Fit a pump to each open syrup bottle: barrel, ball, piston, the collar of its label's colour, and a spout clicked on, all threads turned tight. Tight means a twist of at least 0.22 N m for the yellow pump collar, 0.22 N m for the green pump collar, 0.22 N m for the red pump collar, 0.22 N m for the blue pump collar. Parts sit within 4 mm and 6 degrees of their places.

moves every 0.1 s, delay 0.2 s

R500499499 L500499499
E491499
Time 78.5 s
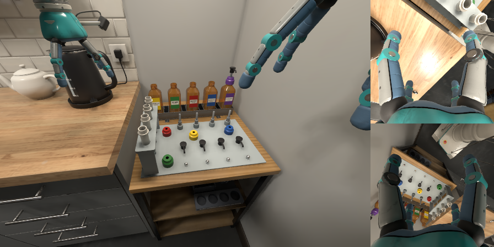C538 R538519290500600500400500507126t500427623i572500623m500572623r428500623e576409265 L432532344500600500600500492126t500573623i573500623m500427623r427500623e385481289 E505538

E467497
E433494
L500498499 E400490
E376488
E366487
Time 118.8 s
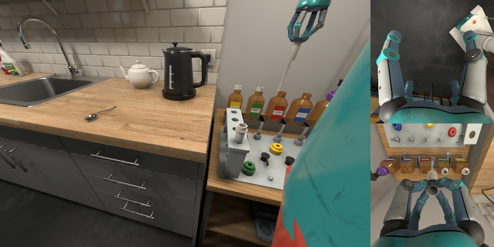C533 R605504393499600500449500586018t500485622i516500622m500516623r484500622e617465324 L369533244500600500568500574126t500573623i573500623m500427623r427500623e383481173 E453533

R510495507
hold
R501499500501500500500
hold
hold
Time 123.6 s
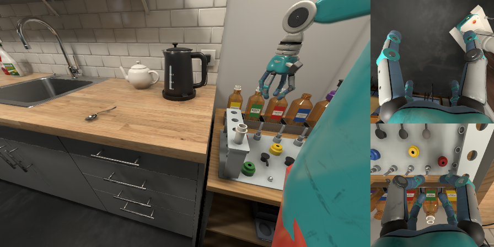C533 R577546364500600501449499586040t500473623i527500623m500527623r473500623e626476314 L369533244500600500568500574126t500573623i573500623m500427623r427500623e383482173 E453533

R464497464499500500500t500499500m500501500
R464497464t500498500i501500500m500502500r499500500
R463497464r499500500
R468498468i501500500r499500500
R476500475499501500500r499500500
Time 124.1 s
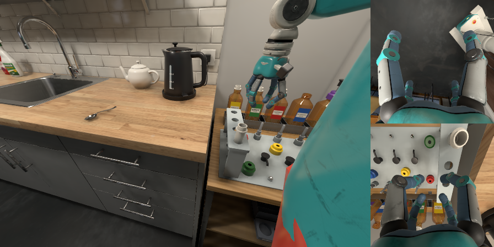C533 R557544345500600501449499586044t500471623i528500623m500528623r472500623e623475318 L369533244500600500568500574126t500573623i573500623m500427623r427500623e383481173 E453533

R481501480
R483502482
R487505486
R491509490
R495508494500500500500
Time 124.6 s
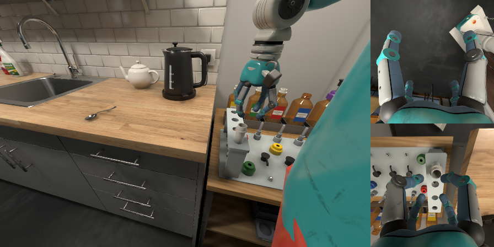C533 R544545332500600500449500586045t500471623i529500623m500529623r471500623e611464329 L369533244500600500568500574126t500573623i573500623m500427623r427500623e383482173 E453533

R498504497e500513503
Re498500502
hold
hold
hold
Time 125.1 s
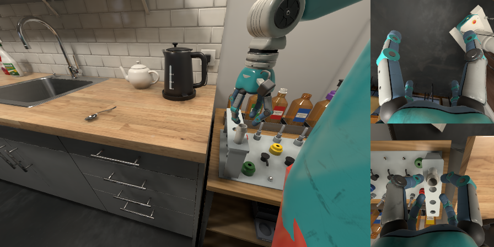C533 R542549330501600500449500586045t500471623i529500623m500529623r471500623e610470332 L369533244500600500568500574126t500573623i573500623m500427623r427500623e383482173 E453533

hold
R500507500t500501500i499500500m500499500r501500500
R500515501t500506499i492500498m500491498r508500498
R501517501t500502500i498500500m500498500r502500500
R501514500t500506498i491500497m500490497r509500497
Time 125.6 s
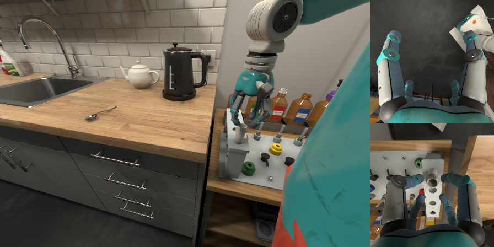C533 R542551331501600500449500586044t500471623i529500623m500529623r471500623e610471332 L369533244500600500568500574126t500573623i573500623m500427623r427500623e383482174 E453533

R500507499t500499501i502500501m500502501r498500501
hold
hold
Rt500504500i498500501m500497501r502500501
Rt500506500i496500500r504500500
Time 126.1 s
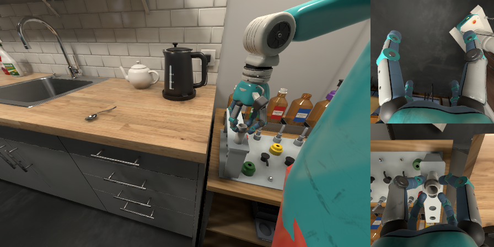C533 R542556331501600500449500586038t500474623i526500623m500525623r474500623e610479332 L369533244500600500568500574126t500573623i573500623m500427623r427500623e383482173 E453533

Ri495500500m500495500r505500500
Rt500505500i495500500m500494500r505500500
Rt500505500i495500500m500494500r505500500
Rt500505500i495500500m500494500r505500500
Rt500505500i495500500m500494500r505500500
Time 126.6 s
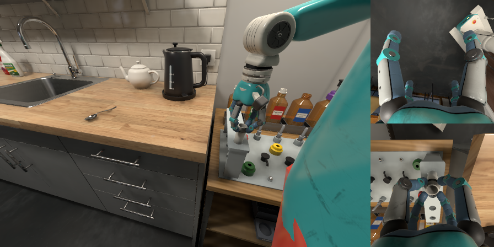C533 R542556331500600500449500586026t500480623i521500623m500520624r479500623e610479332 L369533244500600500568500574126t500573623i573500623m500427623r427500623e383482173 E453533

Rt500501500i495500500m500499499r505500500
Rt500500499i499500500r506500500
Rt500508496i491500495m500488494r509500495
Rt500515492i481500489m500478488r518500489
Rt500520489i474500483m500472483r525500483
R501498500i475500485m500473484r524500485
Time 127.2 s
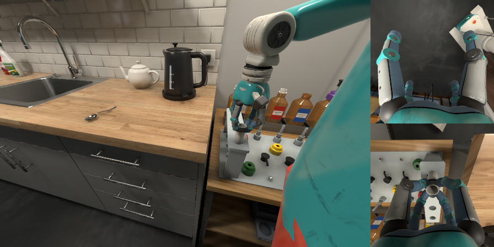C533 R542556331501600500449500586020t500484623i517500623m500517623r484500623e610479332 L369533244500600500568500574126t500573623i573500623m500427623r427500623e383482173 E453533

R501489500
R500480499
R500477499
R501477500
R501477500e494463498
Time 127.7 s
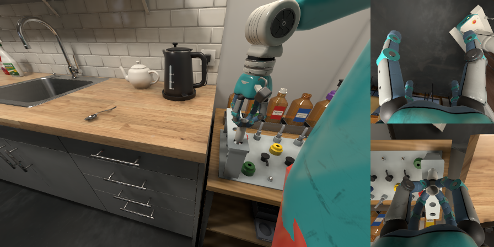C533 R542551331500600500449500586018t500485623i516500622m500516623r485500622e610474332 L369533244500600500568500574126t500573623i573500623m500427623r427500623e383482173 E453533

R500477499e497473496
R499474499e508500493
R500465499e515520491
R501455500e517522491
R501448501e511513494
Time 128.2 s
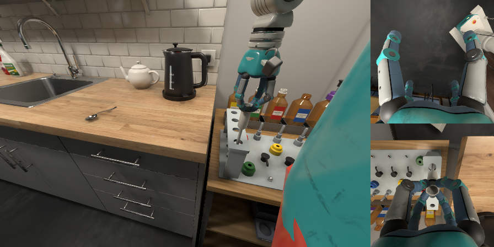C533 R542538331501600500449500586018t500485623i516500622m500516623r485500622e610462330 L369534244500600500568500574126t500573623i573500623m500427623r427500623e383482173 E453533

R503449503
R517462512
R533478522500499501500e521532481
R542489527e525520473
R544493528e523504472
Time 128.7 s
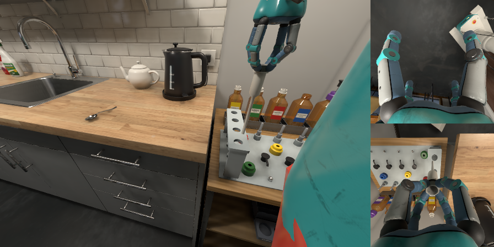C533 R547515334500600500449500586018t500485623i516500622m500516623r485500622e617472326 L369534244500600500568500574126t500573623i573500623m500427623r427500623e383482173 E453533

R544493528e521497473
R544493529e516501477
R544493530e510506484
R544493530501500500500e507507488
R544493529e505504491
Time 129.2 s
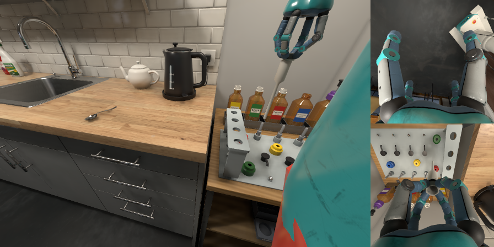C533 R571512350500600500449500586018t500485623i516500622m500516623r485500622e628478312 L369533244500600500568500574126t500573623i573500623m500427623r427500623e383482173 E453533

R543493529
R543493529
R544493529
R544493529
R544492529501500500500m501474485r524500485
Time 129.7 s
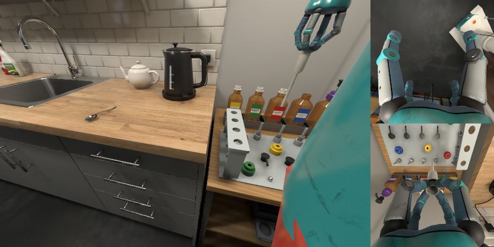C533 R595509365499600500449500586018t500485623i516500622m500516623r485500622e630480308 L369533244500600500568500574126t500573623i573500623m500427623r427500623e383482173 E453533

R544492529e495487508 Le500500500
R544493529e492484513
R544493529e489482515
R544492529
R540493527
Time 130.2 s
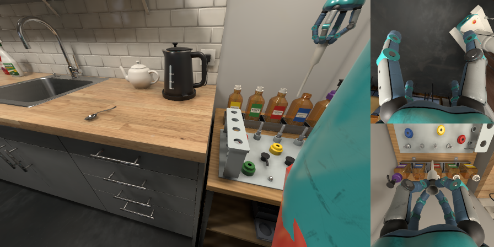C533 R619505381499600500449499586018t500485623i516500622m500516623r485500622e628474312 L369533244500600500568500574126t500573623i573500623m500427623r427500623e383481173 E453533

R535495523
R526494517
R518495512
R513495507502500499500
R508495503m501474485
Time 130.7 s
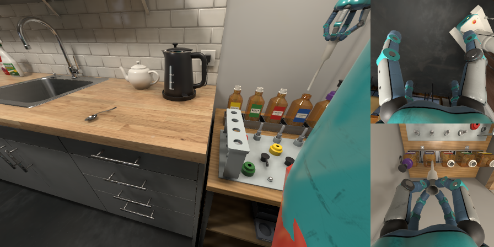C533 R637503393499600500449500586018t500485623i516500622m500516623r485500622e616464324 L369534244500600500568500574126t500573623i573500623m500427623r427500623e383482173 E453533

Rm501474485
Rm501474485
Rm501474485
R500499500m501474485
R500500500m501474485
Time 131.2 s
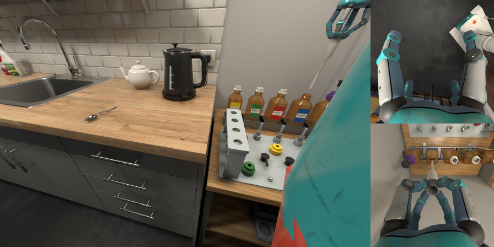C533 R639503394499600501449499586018t500485623i516500622m500516623r485500622e612462328 L369534244500600500568500574126t500573623i573500623m500427623r427500623e383482173 E453533

R501507500m502474484
R502516500m502474484
R502525500m502474484
R501530500m502474484
R501538500m502474484
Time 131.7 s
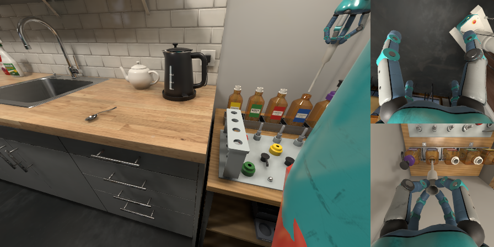C533 R639508394500600501449499586018t500485623i516500622m500516623r485500622e613464328 L369534244500600500568500574126t500573623i573500623m500427623r427500623e383482173 E453533

R501544500m502474484
R500547500m502474484
R500546500m502474484
R500542499m502474484e500520502
R500537500m502474484
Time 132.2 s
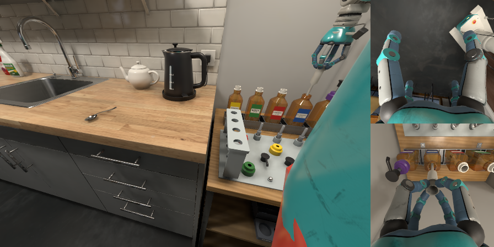C533 R639530394500600501449499586018t500485623i516500622m500516623r485500622e617476325 L369534244500600500568500574126t500573623i573500623m500427623r427500623e383482173 E453533

R501534500m502474484
R500533499m502474484
R500527500m502474484
R501520500m502474484
R501510499m502474484
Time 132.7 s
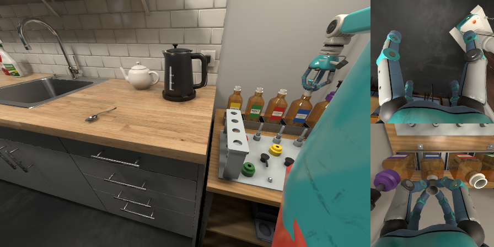C533 R639551394499600501449499586018t500485623i516500622m500516623r485500622e615487326 L369534244500600500568500574126t500573623i573500623m500427623r427500623e383482173 E453533

Rm502474484
R501500499m502474485
Rm502474485
Rm502474485
Rt500515492i480500488m502479488r520500488
